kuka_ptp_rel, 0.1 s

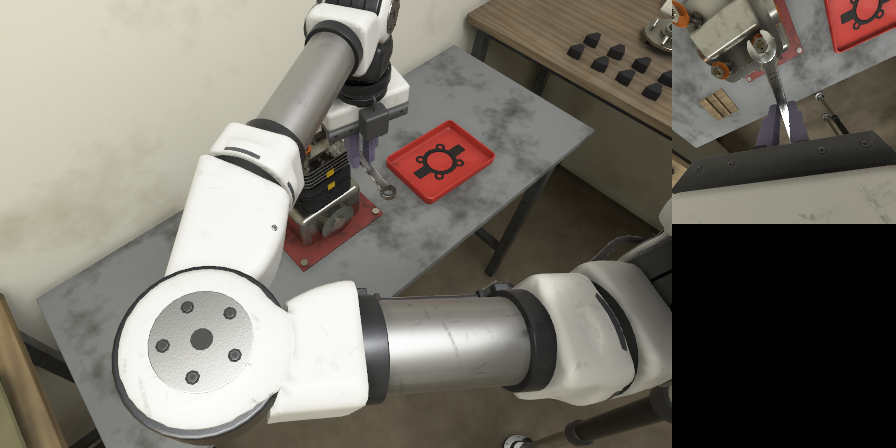R joints -65 100 83 125 77 89 -47, 628 2 979, 1 -2 -100, -25 -97 2, 13. Torso joints 646. Base. Camera 305 288 1458, 45 -32 -84, -63 -77 -4

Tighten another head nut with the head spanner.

PTP_REL {A1 -0.49, A2 -0.57, A3 -0.08, A4 -0.90, A5 0.33, A6 0.62, A7 7.18}
GRIP(0.0)
